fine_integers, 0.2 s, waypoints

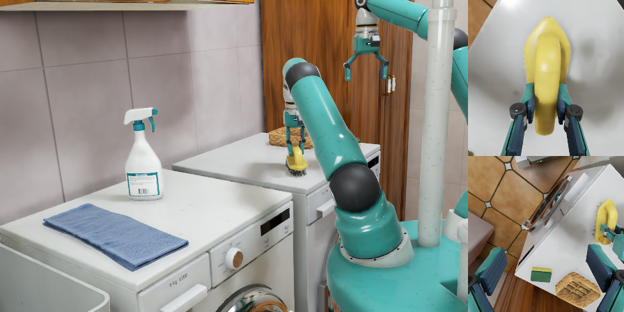R 475 -59 299, 0 0 -100, 21 98 0, 96. L 593 127 71, 0 0 -100, 20 98 0, 24. Camera -825 674 469, 94 -22 -26, -24 -97 -5
47549,-5929,29883,3308,31220,26,9598,59315,12739,7131,3222,31244,-3,2434

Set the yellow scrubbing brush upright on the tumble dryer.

47527,-5925,29895,3307,31219,25,9600,59312,12667,7187,3228,31239,-7,6250
